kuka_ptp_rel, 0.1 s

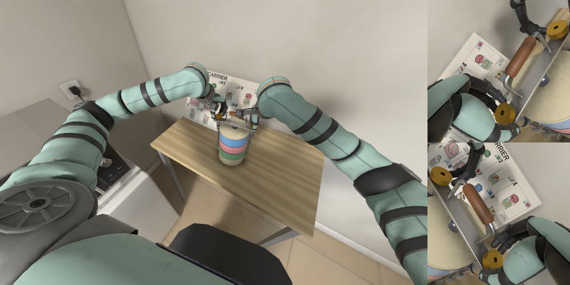R joints 71 21 -48 96 77 -117 98, 505 29 233, 1 -1 -100, 98 20 1, 31, tips 12 17 105, 20 61 105, 5 61 105. L joints 62 58 -46 108 87 -88 64, 516 172 231, 0 0 -100, -93 36 0, 29, tips 16 -18 104, 21 -62 105, 4 -59 104. Torso joints 354. Base. Head 20 47. Camera 85 30 592, 61 23 -76, 34 -94 -1

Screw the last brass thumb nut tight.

R: PTP_REL {A1 -1.30, A2 0.20, A3 2.06, A4 -0.38, A5 0.91, A6 3.59, A7 -9.98}
R: GRIP(30.6)
L: PTP_REL {A1 1.86, A2 -0.87, A3 -2.26, A4 0.16, A5 -0.43, A6 -4.88, A7 10.35}
L: GRIP(30.7)
L: SET_thumb({thumb_x -1.4, thumb_y 0.4, thumb_z 0.0})
L: SET_middle({middle_x 0.2, middle_y -1.0, middle_z 0.0})
